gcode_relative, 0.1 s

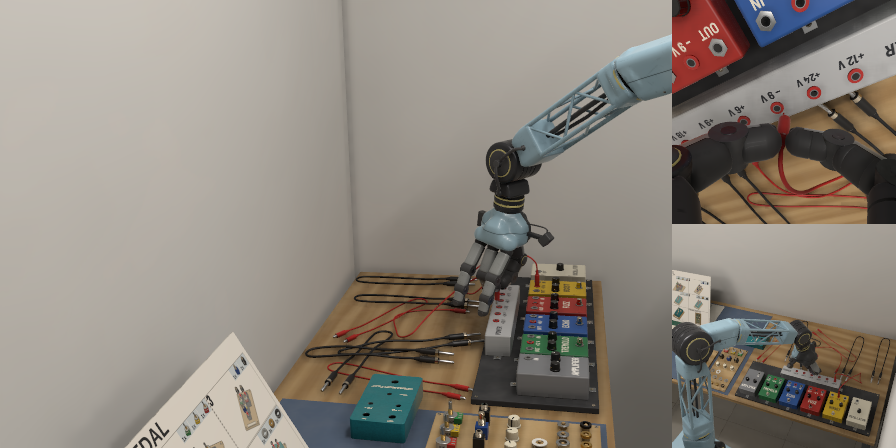R 644 -140 103, 13 -7 -99, 35 94 -2, 2, tips 0 -14 159, 30 95 176, 0 11 161, -30 95 176. Base. Camera 241 1500 722, 41 -87 -27, -91 -41 -5

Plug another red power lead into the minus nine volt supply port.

G91 G1 X-1.2 Y-2.3 Z-0.6 A0.0 B0.5 C0.0 S0.0
